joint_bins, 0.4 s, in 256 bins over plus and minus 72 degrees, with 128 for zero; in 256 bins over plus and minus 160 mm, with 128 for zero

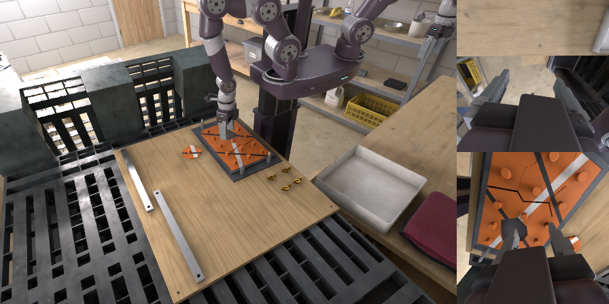R joints 105 31 35 128 -1 -15 -141, 13 -396 990, 0 0 -100, 61 -79 0, 63. L joints 65 28 -12 121 0 43 -66, 219 509 1206, 0 0 -100, 0 -100 0, 94. Torso joints 895. Base. Camera 822 -843 1672, -66 37 -65, 50 87 -1

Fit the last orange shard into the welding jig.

126 139 113 100 139 160 127 180 128 128 128 128 128 128 128 255 128 128 128 128
